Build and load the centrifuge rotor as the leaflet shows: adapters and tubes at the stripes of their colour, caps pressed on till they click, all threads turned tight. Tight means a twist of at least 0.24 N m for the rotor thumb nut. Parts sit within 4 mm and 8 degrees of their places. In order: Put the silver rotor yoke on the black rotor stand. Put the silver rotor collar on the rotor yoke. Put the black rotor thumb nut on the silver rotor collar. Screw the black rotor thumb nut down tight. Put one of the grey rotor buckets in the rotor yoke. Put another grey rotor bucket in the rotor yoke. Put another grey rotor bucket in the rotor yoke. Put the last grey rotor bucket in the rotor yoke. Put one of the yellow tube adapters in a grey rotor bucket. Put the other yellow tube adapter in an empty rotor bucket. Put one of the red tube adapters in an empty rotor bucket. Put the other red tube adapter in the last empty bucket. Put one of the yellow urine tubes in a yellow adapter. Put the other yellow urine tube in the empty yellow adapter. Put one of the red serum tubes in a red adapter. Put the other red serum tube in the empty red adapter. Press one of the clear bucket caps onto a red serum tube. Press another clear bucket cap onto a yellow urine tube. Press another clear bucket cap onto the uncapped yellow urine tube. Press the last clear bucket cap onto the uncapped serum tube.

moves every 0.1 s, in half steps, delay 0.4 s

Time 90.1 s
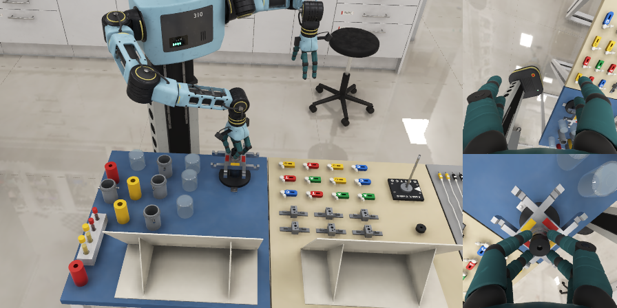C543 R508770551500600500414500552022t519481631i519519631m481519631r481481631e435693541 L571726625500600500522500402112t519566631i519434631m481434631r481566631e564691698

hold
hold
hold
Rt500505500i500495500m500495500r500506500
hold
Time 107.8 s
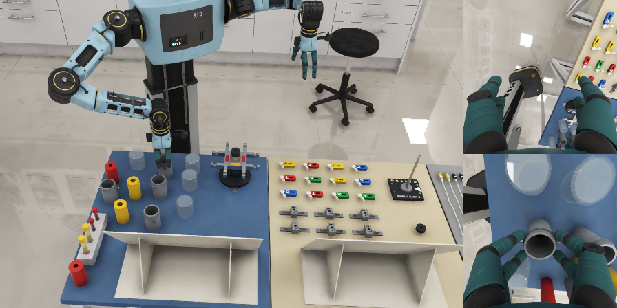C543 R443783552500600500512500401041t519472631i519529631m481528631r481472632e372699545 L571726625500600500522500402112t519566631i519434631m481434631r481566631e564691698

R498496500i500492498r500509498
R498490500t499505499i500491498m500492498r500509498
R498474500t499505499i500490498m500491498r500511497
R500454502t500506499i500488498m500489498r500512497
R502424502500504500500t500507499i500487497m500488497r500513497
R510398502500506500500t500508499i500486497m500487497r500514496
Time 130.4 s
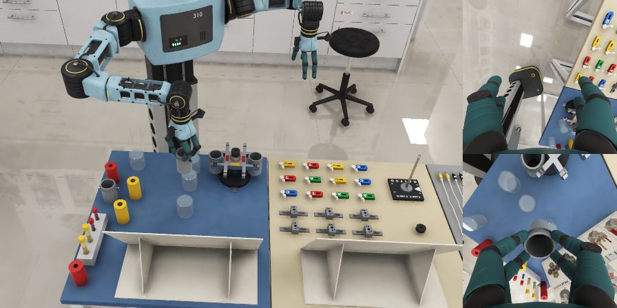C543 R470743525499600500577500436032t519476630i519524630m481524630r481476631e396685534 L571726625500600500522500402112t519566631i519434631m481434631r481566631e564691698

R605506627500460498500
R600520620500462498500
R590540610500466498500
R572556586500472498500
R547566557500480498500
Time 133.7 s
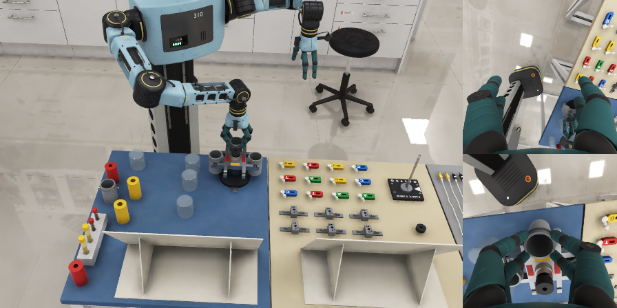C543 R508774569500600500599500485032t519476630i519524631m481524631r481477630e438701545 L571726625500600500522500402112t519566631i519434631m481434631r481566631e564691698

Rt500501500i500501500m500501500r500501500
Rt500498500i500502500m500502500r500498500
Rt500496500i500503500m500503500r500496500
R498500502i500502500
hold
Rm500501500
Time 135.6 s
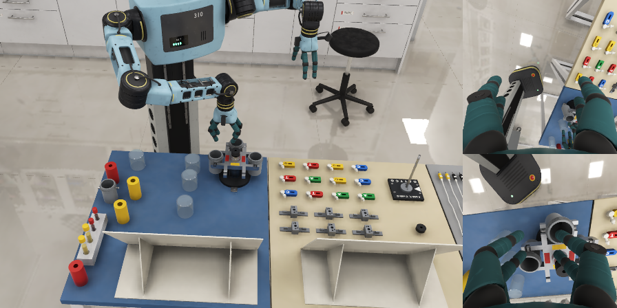C543 R492767567501600500599499487047t519468631i519531631m481531631r481469631e423696538 L571726625500600500522500402112t519566631i519434631m481434631r481566631e564691698

R340500475502492502500
R342500463
R347500448499494504500
R353500437499492504500
R362500422500492502500
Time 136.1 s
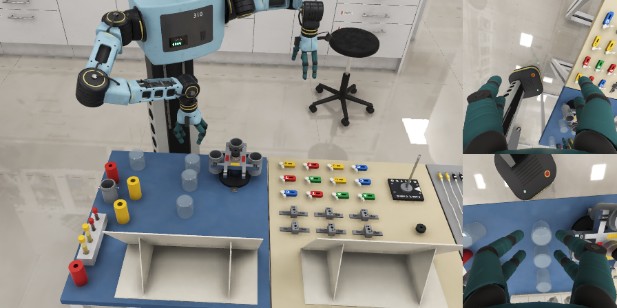C543 R461766563501600500600499492047t519468631i519531631m481531631r481469631e391692536 L571726625500600500522500402112t519566631i519434631m481434631r481566631e564691698

R367502413500492502500
R371502402500492502500
R374500396
R377502395500494502500
R379504395500494502500
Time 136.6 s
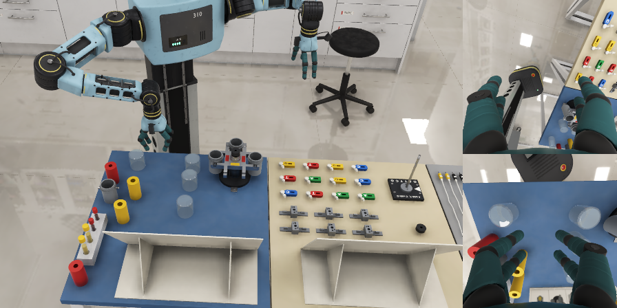C543 R432766550501600500600499497047t519468631i519531631m481531631r481469631e359686552 L571726625500600500522500402112t519566631i519434631m481434631r481566631e564691698

R386514400498494502500
R396524410
R421538433498496502500
R445546456
R470538476
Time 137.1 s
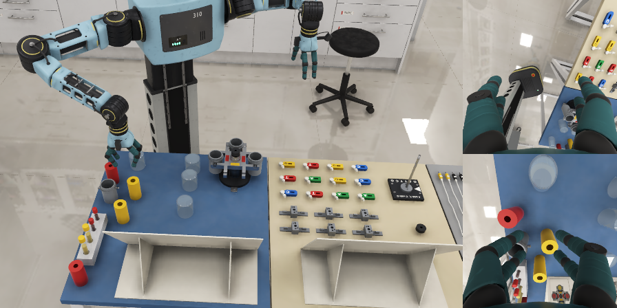C543 R406768528501600501600499502047t519468631i519531631m481531631r481469631e347683566 L571726625500600500522500402112t519566631i519434631m481434631r481566631e565691698

hold
hold
hold
hold
hold
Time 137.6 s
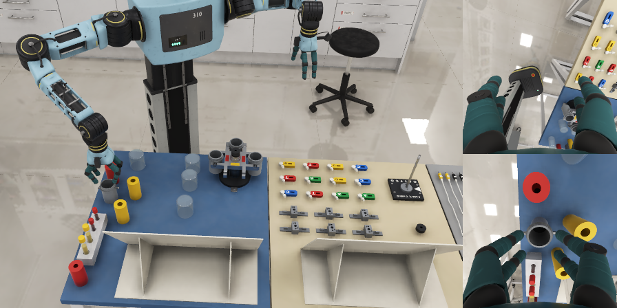C543 R397775520500600500600500503047t519468631i519531631m481531631r481469631e348683565 L571726624500600500522500402112t519566631i519434631m481434631r481566631e565691698

hold
hold
R504500503
hold
hold
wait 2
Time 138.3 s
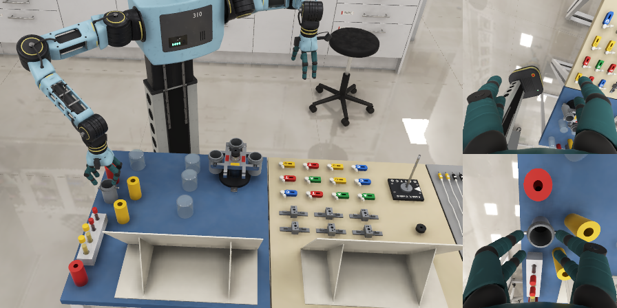C543 R398775520500600500600500503047t519468631i519531631m481531631r481469631e348683565 L571726624500600500522500402112t519566631i519434631m481434631r481566631e565691698

R499516504
R499534504
R499544504
R500542502
R498528502
hold
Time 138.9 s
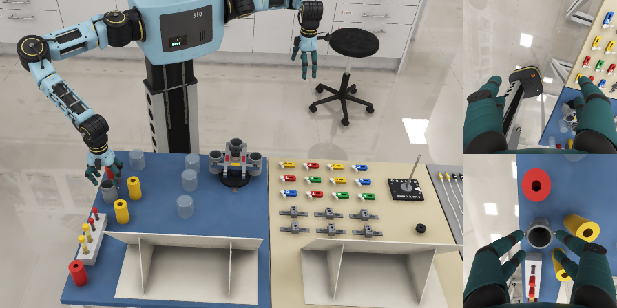C543 R398777520500600500600500503047t519468631i519531631m481531631r481469631e348684564 L571726625500600500522500402112t519566631i519434631m481434631r481566631e565691698

hold
R500500502
hold
hold
Rt500505500i500495500m500495500r500505500
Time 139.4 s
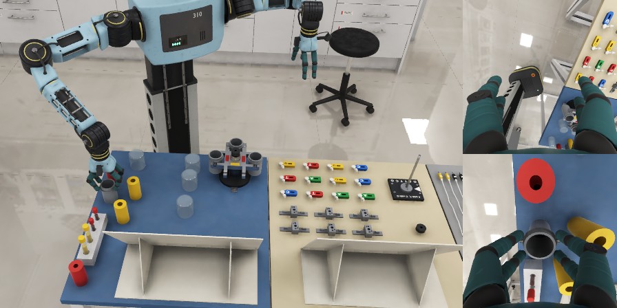C543 R398783520500600500600500503047t519468631i519531631m481531631r481469631e350685562 L571726624500600500522500402112t519566631i519434631m481434631r481566631e564691698

hold
Rt500505500m500495500r500505500
Rt500501500i500495500m500495500r500506500
R500500502t500503499m500496499r500505499
Rt500506498i500492498m500491498r500509497
R500498502m500492498
R500494502t500506499i500492498m500491498r500509498
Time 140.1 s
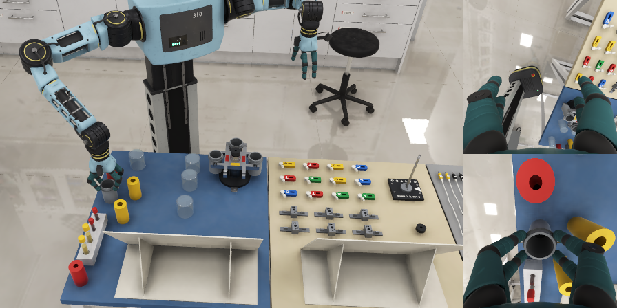C543 R398782520500600500600500503038t519473631i519526631m481526631r481473632e350685562 L571726625500600500522500402112t519566631i519434631m481434631r481566631e564691698

R500482502t500506499i500491498m500491498r500510498
R500466502t500507499i500490498m500489498r500511498
R502440502t500507498i500488497m500488497r500512497
R504410503t500508498i500487496m500487496r500513496
R520388504t500509498i500486496m500485496r500514496
R542374505i500485495m500484495r500516495
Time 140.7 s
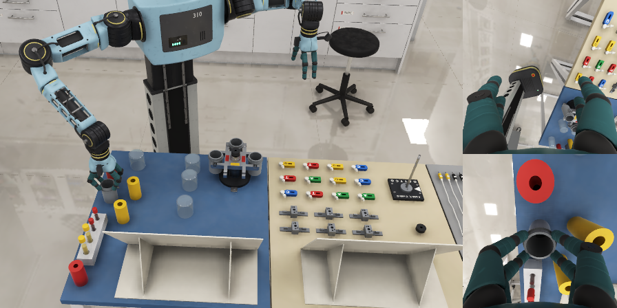C543 R398780520500600500600500503033t519476630i519524631m481524631r481476631e349685563 L571726624500600500522500402112t519566631i519434631m481434631r481566631e565691698

R575384511
R607408515
R631438517
R647466518
R653484519500502500500e591512403
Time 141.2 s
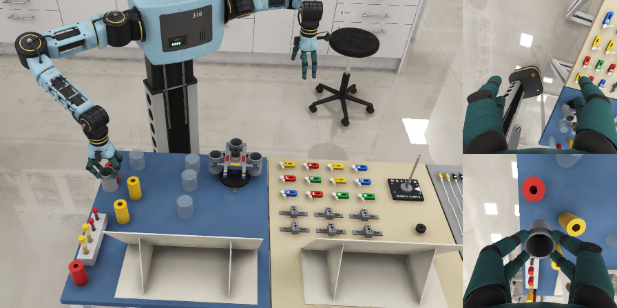C543 R403760521500600500600500503032t519476631i519524630m481523631r481476631e347682567 L571726625500600500522500402112t519566631i519434631m481434631r481566631e565691698

R655494522e607508403
R655496522
R655496522
R655498522
R657498522
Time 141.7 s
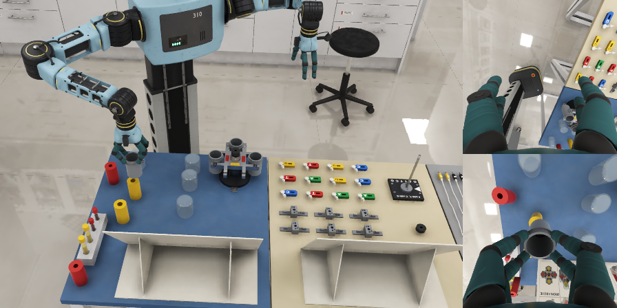C543 R429752524499600500600501502032t519476631i519524630m481523631r481476631e361684550 L571726624500600500522500402112t519566631i519434631m481434631r481566631e565691698

R657498522e642512456
R657498522501502496500e646508469
R655498522e650504482
R655498520
R651500519
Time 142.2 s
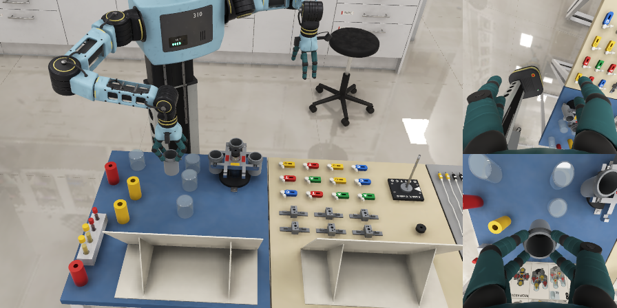C543 R460752527499600500600501502032t519476631i519524630m481523631r481476631e388686536 L571726625500600500522500402112t519566631i519434631m481434631r481566631e564691698

R643504520
R621512518
R591522512
R557524508
R530518503
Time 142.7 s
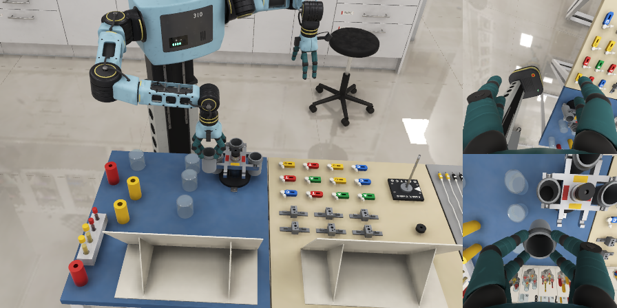C543 R494752532499600501600501501032t519476631i519524630m481523631r481476631e418688535 L571726625500600500522500402112t519566631i519434631m481434631r481566631e564691698

hold
hold
hold
hold
R496498501
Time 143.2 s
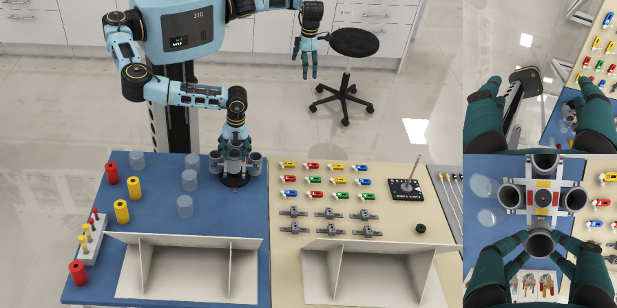C543 R507756533500600501600500501032t519476631i519524630m481523631r481476631e431691539 L571726625500600500522500402112t519566631i519434631m481434631r481566631e564691698

hold
R496506501498500500500
R494524499
R494542499
R494556501
R496562501t499509497i501486496m501485495r501515495e508526510
R498564502e514522511
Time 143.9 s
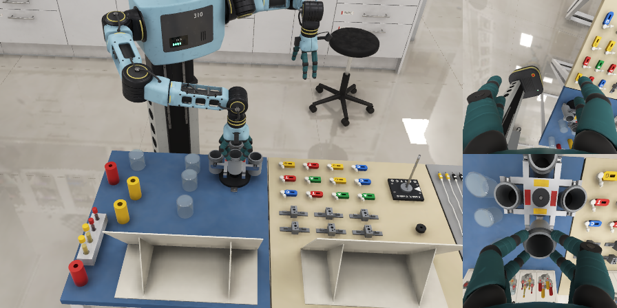C543 R507757533500600500600500501032t519476631i519524630m481523631r481476631e431691539 L571726625500600500522500402112t519566631i519434631m481434631r481566631e564691698

R498556502e512522510
R498548502
R496534501
hold
hold
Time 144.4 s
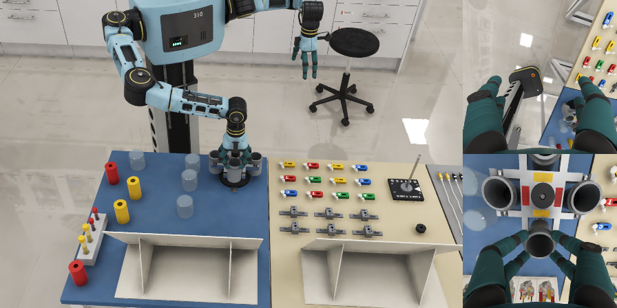C543 R507769533500600500600500501032t519476630i519524630m481523631r481476631e433696541 L571726625500600500522500402112t519566631i519434631m481434631r481566631e564691698

hold
hold
R498486502
R498468502
R498450502
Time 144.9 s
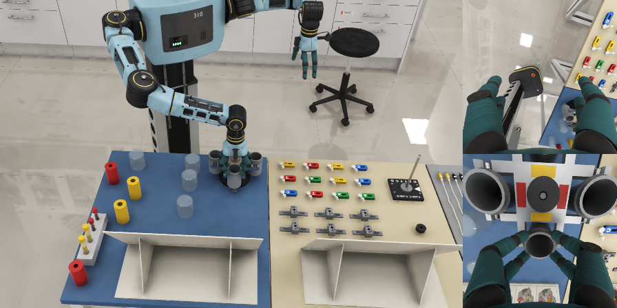C543 R507774533500600499600500501031t519477630i519524630m481523631r481476631e433698542 L571726625500600500522500402112t519566631i519434631m481434631r481566631e564691698

R496438501
R496434499
R498436502i501486496m501484495r501515496
R498442502
R498452502
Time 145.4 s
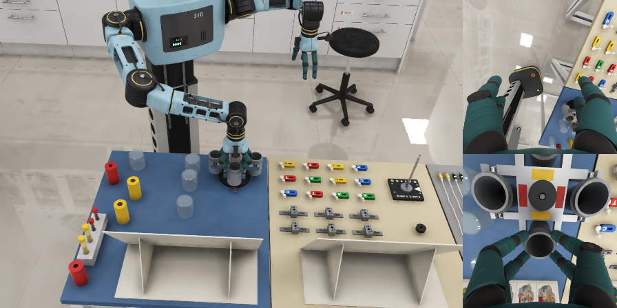C543 R507768533500600499600500501032t519476630i519524630m481523631r481476631e432696541 L571726625500600500522500402112t519566631i519434631m481434631r481566631e564691698

hold
R496484501
hold
hold
hold
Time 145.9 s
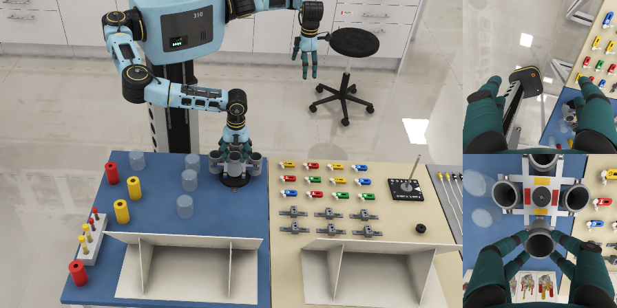C543 R507757533500600499600500501032t519476630i519524630m481523631r481476631e431691539 L571726625500600500522500402112t519566631i519434631m481434631r481566631e564691698

hold
hold
hold
R496498501
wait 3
R498514500i501486496m501484494r501515495e506502503
R498532500498500500500e507510505
R498550500e511520508
R498558502i501486496m501484495r501515495e515524509
R498560502
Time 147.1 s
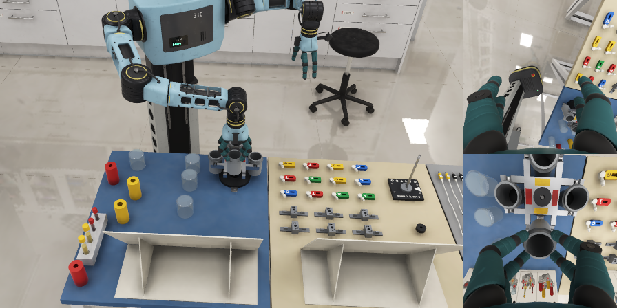C543 R507757533500600500600500501032t519476630i519524630m481523631r481476631e431691539 L571726625500600500522500402112t519566631i519434631m481434631r481566631e564691698

R498560502
R498552502
R496542501
hold
R496512501
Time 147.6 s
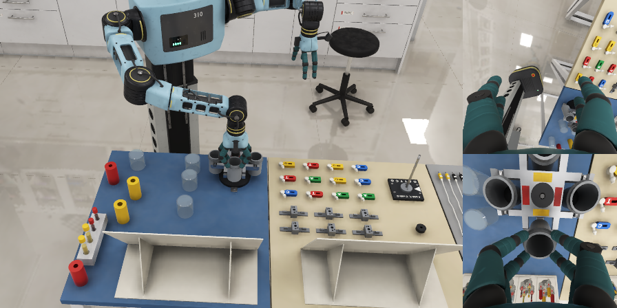C543 R507767533500600499600500501032t519476630i519524630m481523630r481476631e432695541 L571726625500600500522500402112t519566631i519434631m481434631r481566631e564691698

hold
hold
R498502500
Ri501486496m501484495r501515496
Ri501486496m501484495r501515496
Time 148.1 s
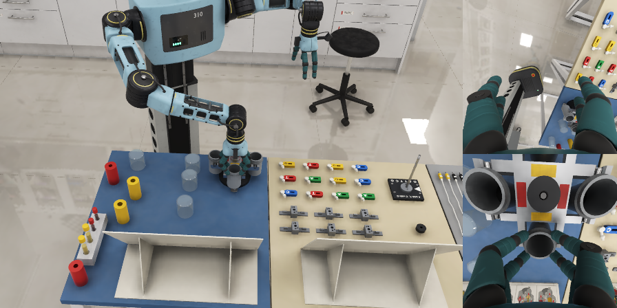C543 R507774533500600499600500501031t519477630i519524630m481523630r481477630e433698542 L571726625500600500522500402112t519566631i519434631m481434631r481566631e564691698

R498494502i501486496m501484495r501515496
R498478502i501486496m501484495r501515496
R498458502i501486496m501484494r501515495
R496442501i501486496m501484494r501515495
R496434501i501486496m501484494r501515495
R496434501i501486496m501484495r501515496
R498440502i501486496m501484495r501515496
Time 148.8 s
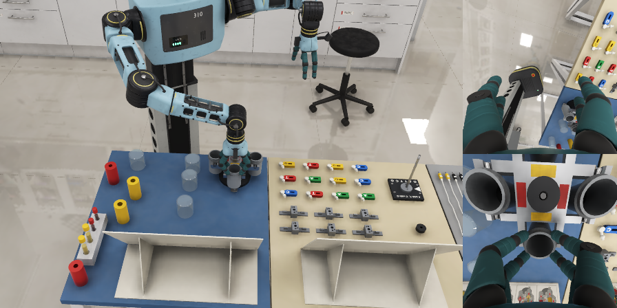C543 R507773533500600499600500501032t519477630i519524630m481523630r481476631e433697541 L571726625500600500522500402112t519566631i519434631m481434631r481566631e564691698

R498448500i501486496m501484495r501515496
R498460502i501486496m501484495r501515495
Ri501486496m501484495r501515495e502486498
Ri501486496m501484495r501515495
Ri501486496m501484494r501515495
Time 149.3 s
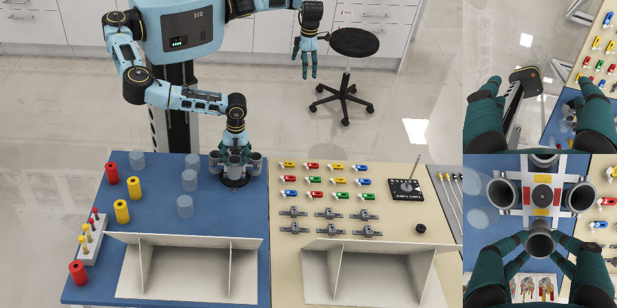C543 R507760533501600499600499501032t519477630i519524630m481523630r481476631e431692539 L571726625500600500522500402112t519566631i519434631m481434631r481566631e564691698

Ri501486496m501484494r501515495
Ri501486496m501484494r501515495
R498500500i501486496m501484495r501515495
R498516500502500500500i501486496m501484495r501515495
R498534502i501486496m501484495r501515495
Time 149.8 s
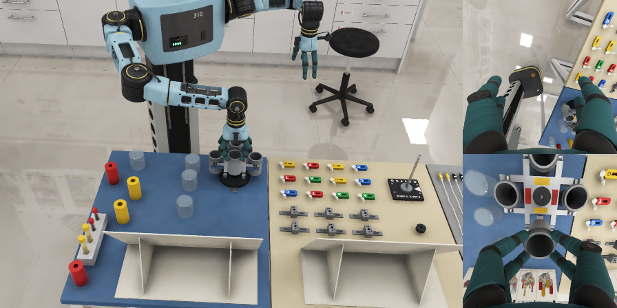C543 R507757533500600499600500501032t519477630i519524630m481523630r481477631e431690539 L571726625500600500522500402112t519566631i519434631m481434631r481566631e564691698

R498550502i501486496m501484495r501515496
R498558502i501486496m501484495r501515496
R498560500500500500500i501486496m501484495r501515496
R498560502i501486496m501484495r501515495
R498552502i501486496m501484495r501515495
R496542501t499509498i501486496m501484495r501515495
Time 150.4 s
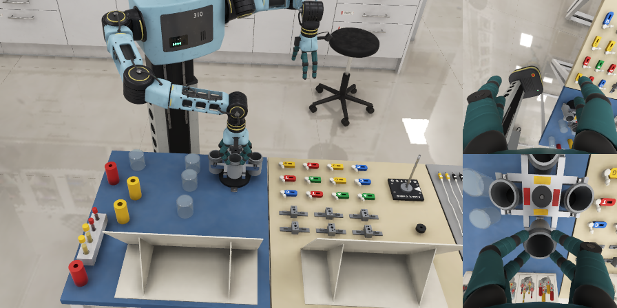C543 R507764533500600500600500501032t519477630i519524630m481524630r481477631e432694540 L571726625500600500522500402112t519566631i519434631m481434631r481566631e564691698

R496526501i501486496m501484495r501515495
Ri501486496m501484495r501515495
Ri501486496m501484495r501515495
Ri501486496m501484495r501515495
Ri501486496m501484495r501515496
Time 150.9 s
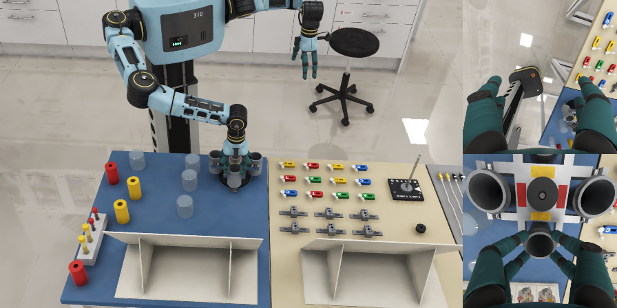C543 R507774533500600500600500501032t519476630i519524630m481524630r481477631e434699542 L571726625500600500522500402112t519566631i519434631m481434631r481566631e564691698

Ri501486496m501484495r501515496
R498494502i501486496m501484495r501515496e502492498
R498478502i501486496m501484495r501515496e499486496
R498460502i501486496m501484495r501515496e497476491
R498442500i501486497m501484495r501515496
R496436501i501486496m501484495r501515495
R496434501i501486496m501484495r501515495
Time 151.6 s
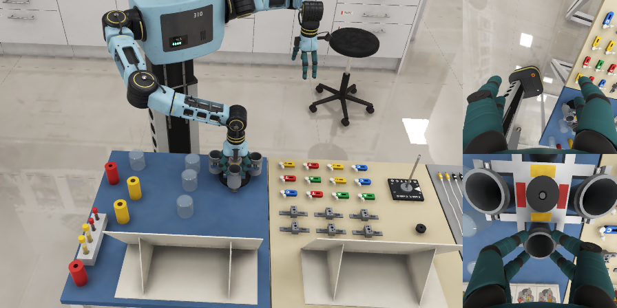C543 R507774533500600500600500501032t519476630i519524630m481524630r481476631e433698542 L571726625500600500522500402112t519566631i519434631m481434631r481566631e564691698

R498438502i501486496m501484495r501515495
R498448502i501486496m501484495r501515496
R498460502i501486496m501484495r501515496
Ri501486496m501484495r501515496
Ri501486496m501484495r501515495
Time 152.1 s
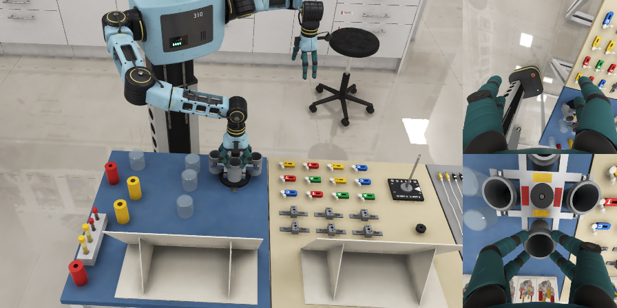C543 R507762533500600500600500501032t518476630i519524631m481524630r481477631e432693540 L571726625500600500522500402112t519566631i519434631m481434631r481566631e564691698

R496496501
hold
hold
R496516501
R496534501502500500500
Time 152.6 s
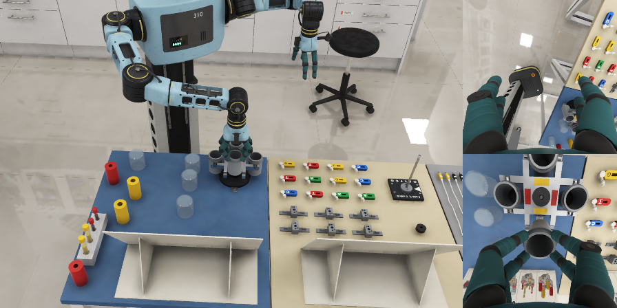C543 R507757533500600500600500501032t518476630i519524631m481524630r481477631e431691539 L571726625500600500522500402112t519566631i519434631m481434631r481566631e564691698

R496552501
R498558500
R498560500
R498558502e512522510
R498552502
R496540501
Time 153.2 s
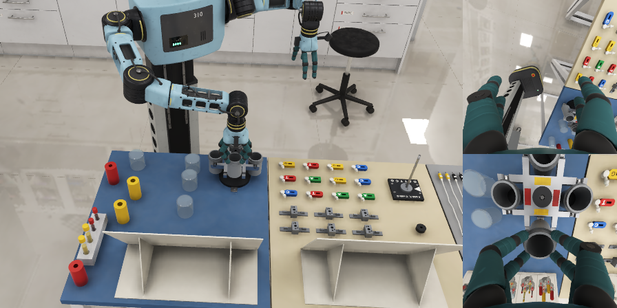C543 R507763533499600501600501501032t518476630i519524631m481524630r481477631e432694540 L571726625500600500522500402112t519566631i519434631m481434631r481566631e564691698

R498524502
R498512502
hold
hold
hold
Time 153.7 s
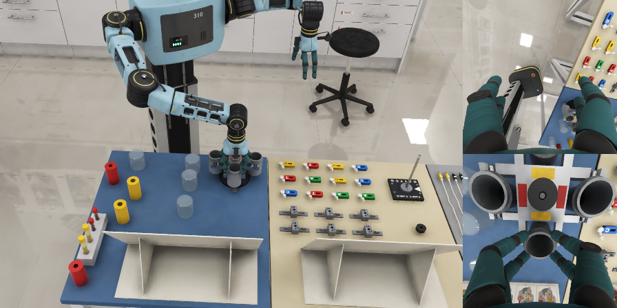C543 R507773533499600501600501501032t518476630i519524631m481524630r481477631e434698542 L571726625500600500522500402112t519566631i519434631m481434631r481566631e564691698

R498488502
R496470501
R498450502
R496438501
R496432501
R496436501
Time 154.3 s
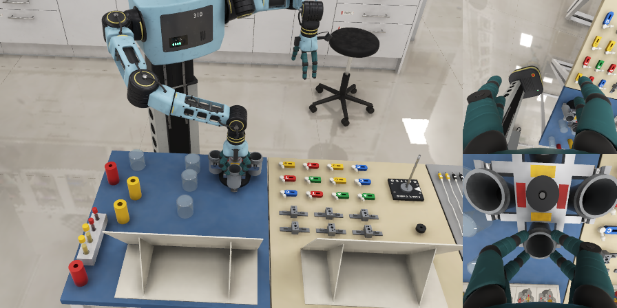C543 R507773533499600501600501501032t518476630i519524631m481524630r481476630e434698542 L571726625500600500522500402112t519566631i519434631m481434631r481566631e564691698

R498442502
R498454502
R498468502
hold
hold
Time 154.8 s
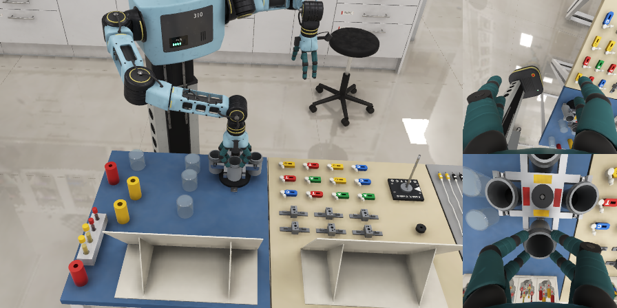C543 R507762533500600500600500501032t518476630i519524631m481524630r481476630e432693540 L571726625500600500522500402112t519566631i519434631m481434631r481566631e564691698

hold
hold
R498516500500504500500
R498534500500510498500
R498552500e507520507
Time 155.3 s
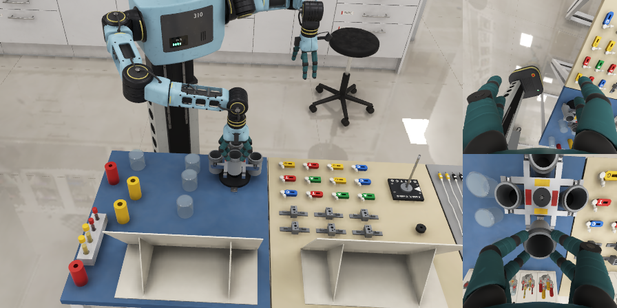C543 R507757533499600501600501501032t518476630i519524631m481524630r481476630e431691539 L571726625500600500522500402112t519566631i519434631m481434631r481566631e564691698

R498558502e511520508
R498560502
R498560502
R496552501
R496542501
R496524501498500500500
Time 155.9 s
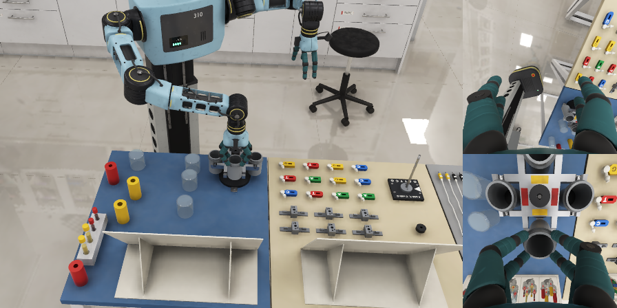C543 R507765533500600501600500497032t518476630i519524631m481524630r481476630e433695541 L571726625500600500522500402112t519566631i519434631m481434631r481566631e564691698

hold
R498502502
hold
hold
Rt500507498i500489497m500488496r500511497
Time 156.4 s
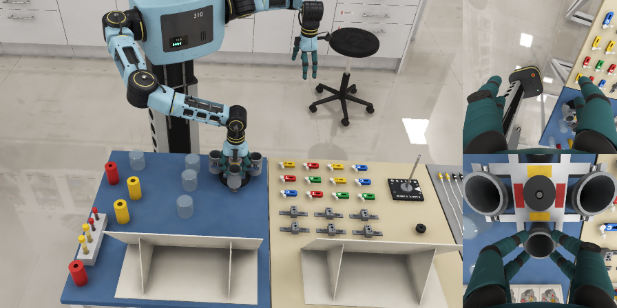C543 R507774533500600501600500497032t518476630i519524631m481524630r481476630e434699542 L571726625500600500522500402112t519566631i519434631m481434631r481566631e564691698

Rt500502499i500496499m500496499r500504499
Rt500499500i500501500m500501500r500499500
Rt500497500i500503500m500503500r500497500
Rt500497500i500504500m500503500r500497500
hold
R496500501
Rt500499500m500502500r500498500
Rt500499500i500501500
hold
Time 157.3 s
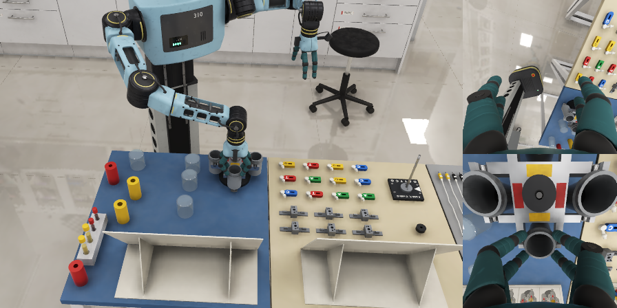C543 R507774533500600500600500497039t519473630i519528631m481527630r481473631e434699542 L571726625500600500522500402112t519566631i519434631m481434631r481566631e564691698

Rt500499500
Rt500499501m500501501
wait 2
R496478501t500502500i500497500m500496500r500503500
R486458499500502500500t500507499i500490499m500490498r500510499
R454450496500504500500t500503499i500497500m500496499r500503500
R414458491500508500500t500499500i500502500m500502500r500498500
R377472486500512500500r500495501
R353484484500516500500e361480469
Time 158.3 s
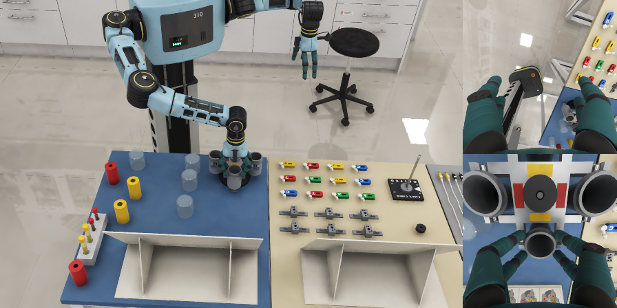C543 R507772533500600500600500497038t519473631i519526631m481526631r481474631e433697541 L571726625500600500522500402112t519566631i519434631m481434631r481566631e564691698

R342494484502518500500e351480481
R340498485502520500500e355480494
R338500485502522502500
R338500485502522502500
R338500485502522502500
